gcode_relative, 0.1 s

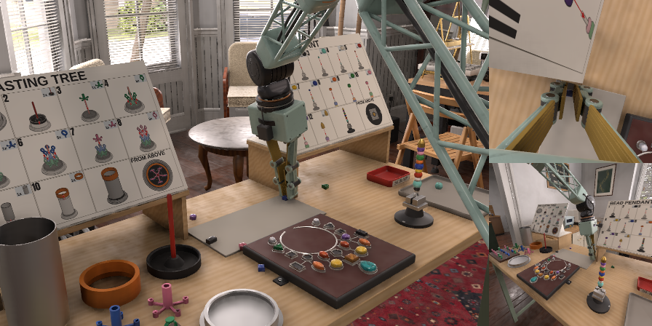R 886 -427 36, 2 -21 -98, -99 -10 0, 12. Base. Camera 7 457 559, 72 -60 -34, -65 -76 -2

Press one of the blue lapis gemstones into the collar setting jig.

G91 G1 X-6.8 Y3.5 Z10.2 A0.0 B0.0 C0.0 S7.0
